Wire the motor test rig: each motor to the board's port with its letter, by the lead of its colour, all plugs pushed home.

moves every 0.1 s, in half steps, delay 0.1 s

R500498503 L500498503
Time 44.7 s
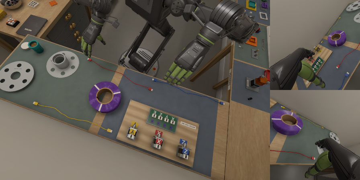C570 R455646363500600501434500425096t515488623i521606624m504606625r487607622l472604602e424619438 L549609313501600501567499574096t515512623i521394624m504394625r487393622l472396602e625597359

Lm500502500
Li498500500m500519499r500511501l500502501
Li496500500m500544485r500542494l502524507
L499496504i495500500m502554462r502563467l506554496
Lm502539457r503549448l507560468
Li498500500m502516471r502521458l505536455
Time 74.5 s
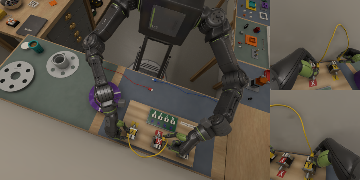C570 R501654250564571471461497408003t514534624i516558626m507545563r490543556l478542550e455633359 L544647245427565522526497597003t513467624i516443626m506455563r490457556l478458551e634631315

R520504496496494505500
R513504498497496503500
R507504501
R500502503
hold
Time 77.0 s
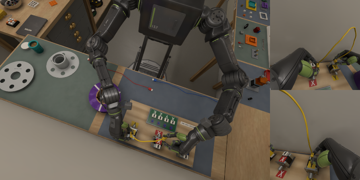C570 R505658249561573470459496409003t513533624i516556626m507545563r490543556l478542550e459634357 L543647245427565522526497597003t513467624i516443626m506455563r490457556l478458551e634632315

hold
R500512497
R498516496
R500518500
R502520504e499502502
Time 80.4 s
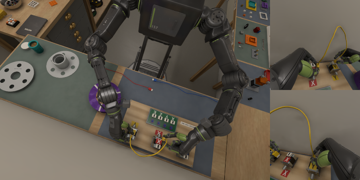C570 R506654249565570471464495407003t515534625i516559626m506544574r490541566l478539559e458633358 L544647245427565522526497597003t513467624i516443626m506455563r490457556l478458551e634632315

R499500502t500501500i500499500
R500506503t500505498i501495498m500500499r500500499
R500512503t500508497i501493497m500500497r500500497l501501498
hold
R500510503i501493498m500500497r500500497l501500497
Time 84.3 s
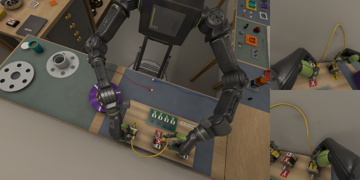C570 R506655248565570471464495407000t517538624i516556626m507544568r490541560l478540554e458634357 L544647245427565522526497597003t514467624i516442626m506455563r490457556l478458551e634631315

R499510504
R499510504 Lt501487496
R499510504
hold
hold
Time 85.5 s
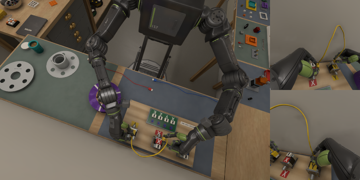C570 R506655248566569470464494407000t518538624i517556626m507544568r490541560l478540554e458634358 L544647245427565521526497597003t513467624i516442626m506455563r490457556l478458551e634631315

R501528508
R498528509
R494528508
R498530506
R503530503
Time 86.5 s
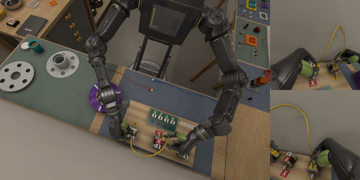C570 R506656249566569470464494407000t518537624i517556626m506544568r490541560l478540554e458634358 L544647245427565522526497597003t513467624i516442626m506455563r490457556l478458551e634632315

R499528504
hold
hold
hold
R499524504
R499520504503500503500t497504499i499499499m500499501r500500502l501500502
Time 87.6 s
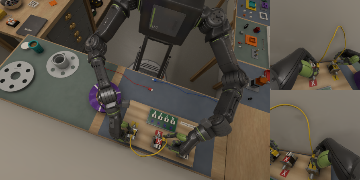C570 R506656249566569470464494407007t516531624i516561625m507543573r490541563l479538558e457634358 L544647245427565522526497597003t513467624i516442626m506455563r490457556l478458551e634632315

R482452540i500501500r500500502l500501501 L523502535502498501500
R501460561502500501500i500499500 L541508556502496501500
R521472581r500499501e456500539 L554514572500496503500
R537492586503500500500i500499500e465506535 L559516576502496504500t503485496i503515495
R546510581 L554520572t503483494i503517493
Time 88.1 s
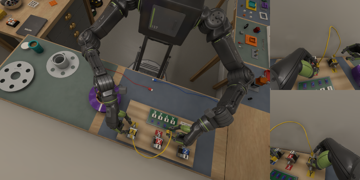C570 R503647259565570470464494407014t515527624i515568626m507544574r490541566l478539560e447633366 L550649253427565520524497597003t513467624i516442626m506455563r490457556l478458551e647633322

R556528574503500500500 L538528554502498501500t503480493i503520492
R561540567 L522536532t503478492i503522490
R562546563 L508540515502500501500t504479493i504520492
R562546560 L500542506t503487496i501512495
R548536549 L499534502t505488497i496512495
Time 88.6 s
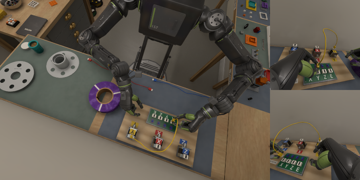C570 R518654280565570471463495407014t515527624i515567626m507544574r490540566l478539560e445641372 L561657267424563519522496598001t511466624i522444626m506455563r490457556l478458551e659632333

R534524534 L497522503t509489497i494512495
R516510519 L497508503t509488497i500513495
hold
Lt502486496
hold
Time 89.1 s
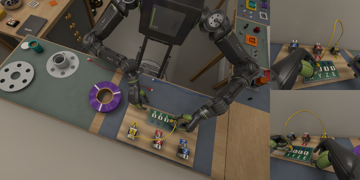C570 R526659288565570471463495407014t515527624i515567626m507544574r490540566l478539560e448647374 L561663267424562520522496598004t516467625i516443626m506455563r490457556l478458551e659634333

hold
hold
hold
Lt500486496
hold
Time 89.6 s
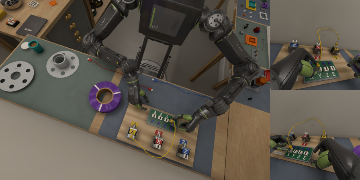C570 R526659288565570471464495407014t515527624i515567626m507544574r490540566l478539560e448647374 L561663267424562520522496598004t516467625i516443626m506455563r490457556l478458551e659634333

hold
hold
hold
L493500505496506499500
L486500507491514498500
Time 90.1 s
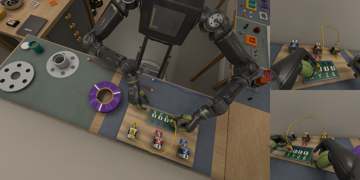C570 R526659288565570471464495407014t515527624i515567626m507544574r490540566l478539560e448647374 L561663267424562520522496598004t514467625i516443626m506455563r490457556l478458551e659634333

L481502507491518498500
L479502506491518498500
L485502505493512499500e489502491
L495502503496504499500
hold
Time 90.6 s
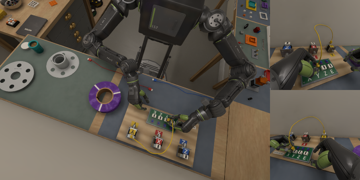C570 R526659288565570471464495407014t515527624i515567626m507544574r490540566l478539560e448647374 L557664268428565525534502594004t514467625i516443626m506455563r490457556l478458551e656636331

L499500504
Lt500486496
hold
hold
hold
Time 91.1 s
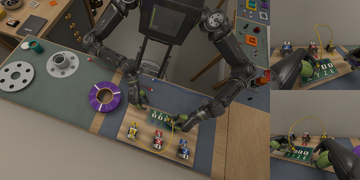C570 R526659288565570471464495407014t515527624i515567626m507544574r490540566l478539560e448647374 L557665268429565525535503594003t512467625i516443626m506455563r490457556l478458551e656636331

hold
hold
hold
Lt503486496i502512496
hold
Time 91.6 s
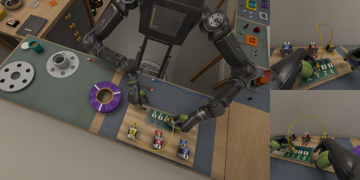C570 R526659288565570471464495407014t515527624i515567626m507544574r490540566l478539560e448647374 L557665268428565525535503594003t512467625i516443625m506455563r490457556l478458551e656636331

L499496502501500498500
L497496500507494498500
L496496502513490498500
hold
L497498503
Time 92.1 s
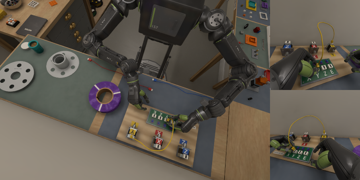C570 R526659288565570471464495407014t515527624i515567626m507544574r490540566l478539560e448647374 L557665268428565525531497595003t512467625i516442626m506455563r490457556l478458551e655635331

L500502503
L500504503
L499506502
L499506502
L497510503t503484495i502514495
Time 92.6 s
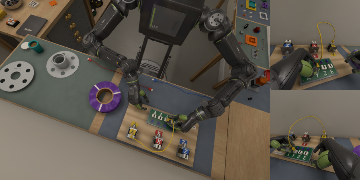C570 R526659288565570471464495407014t515527624i515567626m507544574r490540566l478539560e448647374 L557665268428565525530497595003t513467625i516443626m506455563r490457556l478458551e655635331

L497510503t504481493i503517493
L496510505501500498500t504478492i503519492
Lt503476491i503521491
Lt504473489i504523489
Lt504471488i504524488
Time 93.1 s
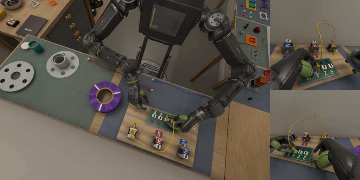C570 R526659288565570471464495407014t515527624i515567626m507544574r490540566l478539560e448647374 L557666268428565525530497595003t514467625i516444625m506455563r490457556l478458551e655636331

hold
hold
Lt504472488
hold
hold
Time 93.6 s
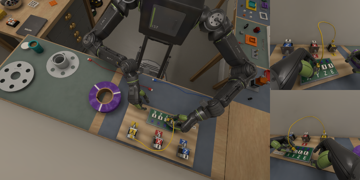C570 R526659288565570471464495407014t515527624i515567626m507544574r490540566l478539560e448647374 L557666268428565525530497595003t513467624i517444625m506455563r490457556l478458551e655636331

hold
hold
hold
L496510502
L495512503
L496514507
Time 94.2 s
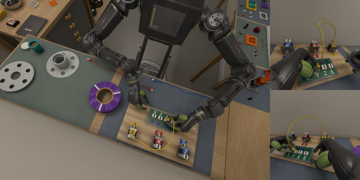C570 R526659288565570471464495407014t515527624i515567626m507544574r490540566l478539560e448647374 L557666268428565525530497595003t513468624i517445625m506455563r490457556l478458551e655636331

L498518512t505471488i503522490
L498518509
L495518506
hold
L496520505
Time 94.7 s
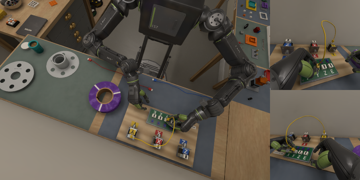C570 R526659288565570471464495407014t515527624i515567626m507544574r490540566l478539560e448647374 L557666268427564524530498595003t513468624i517445625m506455563r490457556l478458551e655636331

hold
hold
L495518506
hold
hold
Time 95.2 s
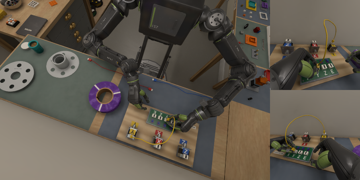C570 R526659288565570471464495407014t515527624i515567626m507544574r490540566l478539560e448647374 L557666268427564524530498595003t513468624i517445625m506455563r490457556l478458551e655636331

hold
Lt507470488
hold
L496512505
L497502503
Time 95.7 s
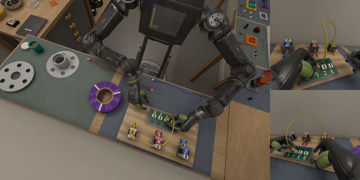C570 R526659288565570471464495407014t515527624i515567626m507544574r490540566l478539560e448647374 L557666268427564525530498595003t513468624i517445625m506455563r490457556l478458551e655636331

L500494503
L499490504
L498490506
Lt505476491i504520492
Lt504484495i502512496
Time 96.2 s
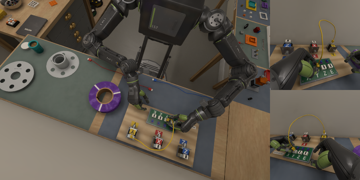C570 R526659287565570471464495407014t515527624i515567626m507544574r490540566l478539560e448647374 L557665268428565526530496595003t514467624i516443626m506455563r490457556l478458551e655635331

Lt503487496
Lt505488496i496514494
Li500514495
Li501513495
hold
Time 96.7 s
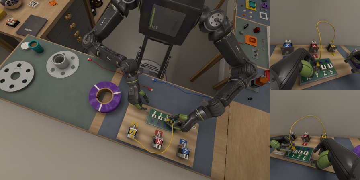C570 R526659288565570471464495407014t515527624i515567626m507544574r490540566l478539560e448647374 L557665268428565526530496595003t516466624i516442626m506455563r490457556l478458551e655635331

Lt501487496
hold
hold
hold
Lt500487496
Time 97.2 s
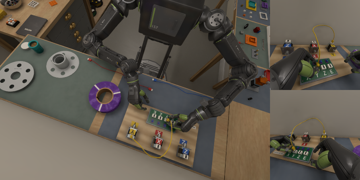C570 R526659288565570471464495407014t515527624i515567626m507544574r490540566l478539560e448647374 L557665269428565526530496595003t516466624i516441626m506455563r490457556l478458551e655635331

hold
hold
hold
L500498503501494498500t500488497
L502496504503488500500t500489497i502512496
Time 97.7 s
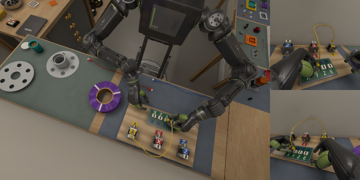C570 R526659288565570471464495407014t515527624i515567626m507544574r490540566l478539560e448647374 L557665269428565526530496595003t515466624i516441626m506455563r490457556l478458551e655635331

L500496506504484501500t500490497i502511497
L500496506504482501500i502510497
L499496507504482501500
L500496506506486500500t501491498
L500498506503492500500i501510497
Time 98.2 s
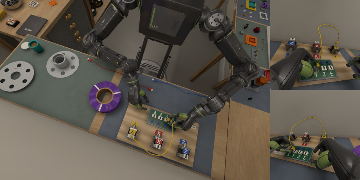C570 R526659288565570471464495407014t515527624i515567626m507544574r490540566l478539560e448647374 L557664269426564518518493598003t514466624i516441626m506455563r490457556l478458551e657634332

hold
Lt501491497i501509497r500500501
L499496502
hold
L497496500497508500500
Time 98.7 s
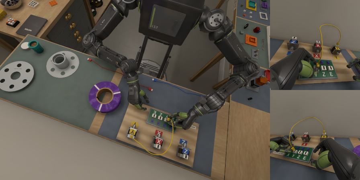C570 R526659288565570471464495407014t515527624i515567626m507544574r490540566l478539560e448647374 L557665269425564516513491599003t513467624i516442626m506455563r490457556l478458551e658634333

L497496497497516500500
L497498497497514500500
L497502500497508500500
Lm500500501
L497498503500502500500
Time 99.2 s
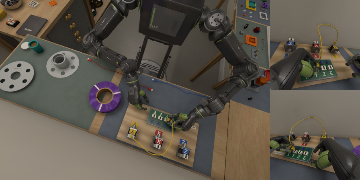C570 R526659288565570471464495407014t515527624i515567626m507544574r490540566l478539560e448647374 L557665269426564521522493597004t513467624i516442626m506455563r490457556l478458551e657634332

hold
hold
L500498503
L500500503
L500502503
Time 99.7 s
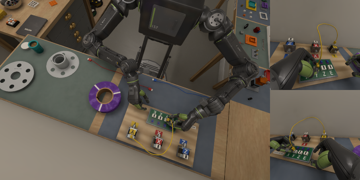C570 R526659288565570471464495407014t515527624i515567626m507544574r490540566l478539560e448647374 L557665269426564522523493597003t513467624i516442626m506455563r490457556l478458551e657635331

L500504503
L499506502
L499506502
L497508503
L499508504t501490497i502511496
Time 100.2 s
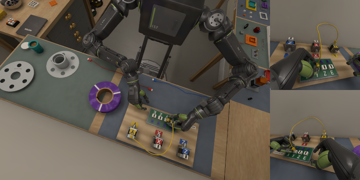C570 R526659288565570471464495407014t515527624i515567626m507544574r490540566l478539560e448647374 L557666269426564522523493597003t513467624i516442626m506455563r490457556l478458551e656635332

L499508504t501488497i502512496
Lt501486496i502514495m500500499r500500499
Lt501484495i502515494
Lt501483494i502517493
Lt501482494
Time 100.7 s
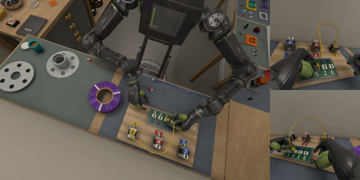C570 R526659288565570471464495407014t515527624i515567626m507544574r490540566l478539560e448647374 L557667269426564522523494597003t514467624i517443625m507455563r490457556l478458551e657635332

hold
L497504503
L496506502
L493510502
L495512506
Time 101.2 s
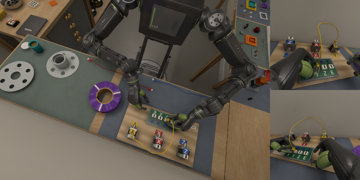C570 R526659288565570471464495407014t515527624i515567626m507544574r490540566l478539560e448647374 L557667269426563522523493597003t513467624i516443625m507455563r490457556l478458551e656635332

L497514510
hold
L496514505
L496512505
hold
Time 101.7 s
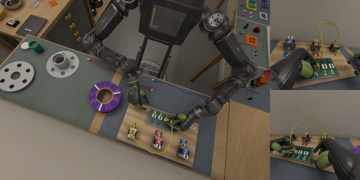C570 R526659288565570471464495407014t515527624i515567626m507544574r490540566l478539560e448647374 L557668269426563521523494597003t513467624i516443625m507455563r490457556l478458551e656636332

hold
hold
hold
R484490491t500501500i500499500
R468480478t500505499i500494499m500500499r500500499l501500499
R447466463t500501500i500499500m499500500r500501500l501500500e478460495
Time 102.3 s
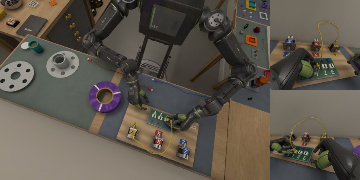C570 R526659288565570471464495407014t515527624i515567626m507544574r490540566l478539560e447646374 L557668269426563521523494597003t513467624i516443625m507455563r490457556l478458551e656636332

R431456452t500505499i500495499m500500499l500500499
R422450444t500499500i500501500m500500501r500500501l500500501
R423454440
R435468429
R448482416
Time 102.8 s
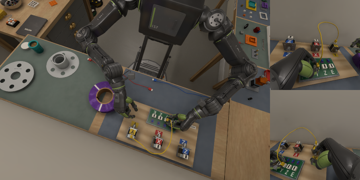C570 R508649273565570471464495407010t515530624i515564625m506544574r490540566l479539560e443635372 L556668269426563521523494597003t513467624i516443625m507455563r490457556l478458551e656636332

R462494412500500500500
R476504420
R497512442
R514518465
R524522481
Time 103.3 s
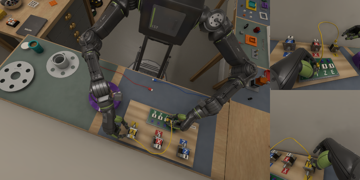C570 R500648252566570472464496407011t515529624i515565625m506544575r490540566l479539560e452630360 L556668269426563521523494597003t513467624i516443625m507455563r490457556l478458551e656636332

R528522489e519502487
R522518495
R514510496
hold
R502500501
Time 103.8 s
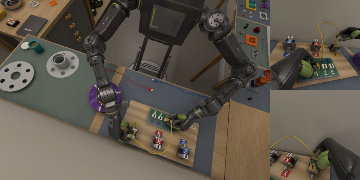C570 R505653249565570471464496407011t515529624i515565625m506544575r490540566l479539560e457631357 L556668269426563521523494597003t513467624i516443625m507455563r490457556l478458551e656636332

hold
hold
R500502500t500504500i500496500
R500506500
R500506500t500504500i500496500
Rt500503500i500496500
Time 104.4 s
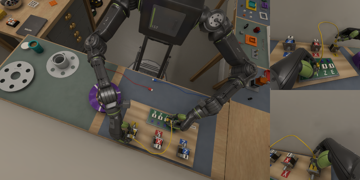C570 R506654248565570471464495407007t515531624i515562625m506544575r490540566l479539560e458632357 L557668269426563521523494597003t513467624i516443625m507455563r490457556l478458551e656636332

Rt500503500i501496500
R499500502t500503500i501496500
R499506502t500503500i501496500
R497512503t500503500i500496500
Rt499503500i500495500
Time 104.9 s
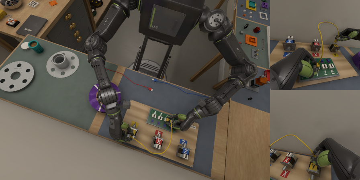C570 R506655248565570471464495407000t515536624i516556626m506544575r490540566l479539560e458632357 L556668269426563521523494597003t513467624i516443625m507455563r490457556l478458551e656636332

Rt498499500i500495499
R499508502i501493499
R499508502t499499500
Ri501495499
R497508503t499502499i500498499
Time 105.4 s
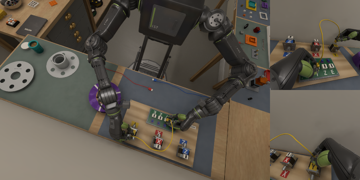C570 R506655248565570471464495407000t516534625i517552626m506544575r490540566l479539560e458633357 L557668269426563521523494597003t513467624i516443625m507455563r490457556l478458551e656636332

R497508503t499508498i501494498m500500499r500500499l500500499 Lt500482494i503517494
R497512503t500514496i502488496m500500497r500500497l500500497
R497516503t500518495i503485494l501500497
R497520500i502486494m500500497r500500497
R497524497t500516495m500500497r500500497l501501497
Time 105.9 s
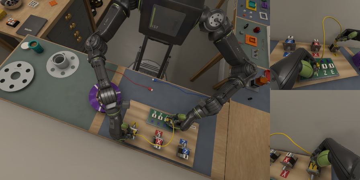C570 R506655248566570471464495407000t517536624i517549625m506544572r490540564l479539558e458633357 L557668269426563521523494597003t513466624i516442626m507455562r490457556l478458551e656636332

R499526502t500517495i503486494m500500497r500500497
R500524506m500500497r500500497l500500498
R496524507m500500497r500500497l500500498
R493524505i503486494m500500497l500500498
R497526503m500500497r500501498l500501498
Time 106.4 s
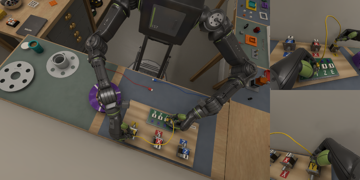C570 R506656248566569470464494407000t519537625i517548624m506544568r491540560l479540554e458633357 L557668269426563521523494597002t513466624i516442626m507455562r490457556l478458551e656636332

R502526501t498518494m500500497r499501498l500501498
R502526504
R498526506m500501498r499501499l500501499
R495526503
R496526499
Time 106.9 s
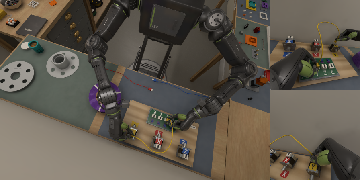C570 R506656248566569470464494407000t519537625i517549625m506544563r490541557l478541551e458633357 L557668269426563521523494597002t513466624i516442626m507455562r490457556l478458551e656636332

Rr500502499
R499526502
R499526504
hold
hold
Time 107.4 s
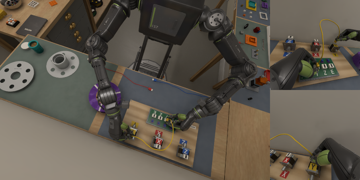C570 R506656248566569470464495407000t519537625i517549625m506545563r490543556l478542551e458633357 L557668269426563521523494597002t513466624i516442626m507455562r490457556l478458551e656636332

hold
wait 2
R499524502t498516494i503486494 L496508505t501489497i502512496
R499520502t497507497i501496498m500499503r500499502l500499501 L497506503t500497499i500503499
R499514504502500501500t496494499i498515502m500499506r500499504l501498505 L497502503t500502500i500499500
R498506506t496486500i498524502m500498508r500498509l501497506 L499498502500500500500t500504500i500497500
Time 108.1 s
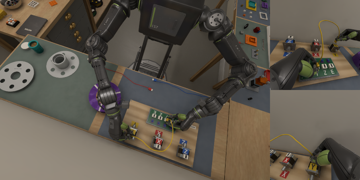C570 R506656248566569470464495407000t519537625i517549625m506545563r490543556l478542551e458633357 L557668269426563521522494597003t513466624i516442626m507455562r490457556l478458551e656636332

R492494506499500502500t496484500i498524500m500499508l501499506 L504490501t500506500i499492500m500500501r500501501l500500501
R485482511t495484500m500499504 L511478499t501513500i499487499m500501505r500502503l500501504
R476464519t498494500i500503499m500500502r500500502l500500502 L521466497t501508500i499491499m500501504r500503504l500501503
R470458527498500499500t499500500i500499500m500501501 L525460495t502504500m500501507r500501506l501502505
R469464524t501502500 L522466495t501499500m500500506l501500503
